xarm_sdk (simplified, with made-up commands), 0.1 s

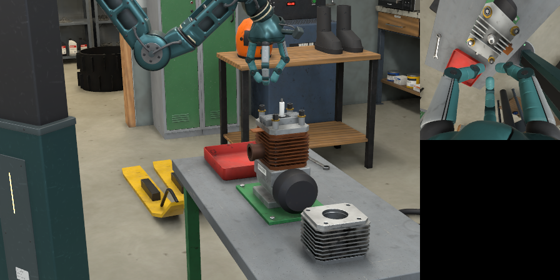R 361 -367 329, 0 0 -100, -83 55 0, 24, tips 0 -20 152, 18 10 153, -18 10 153. Base. Camera -1029 -1163 664, 78 55 -30, 57 -82 -3
arm.set_servo_cartesian([361.2, -367.2, 329.5, 179.9, 0.2, -123.7])
arm.set_gripper_position(138)
arm.move_thumb(0.0, -20.0, 152.4)
arm.move_index(17.8, 10.3, 152.7)
arm.move_middle(-17.7, 10.2, 152.7)
base.move(0.0, 0.0, 0.0)

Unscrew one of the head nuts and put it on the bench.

arm.set_servo_cartesian([360.0, -363.4, 311.4, 179.9, 0.2, -115.7])
arm.set_gripper_position(126)
arm.move_thumb(0.0, -20.1, 152.4)
arm.move_index(16.9, 9.3, 152.7)
arm.move_middle(-16.9, 9.3, 152.7)
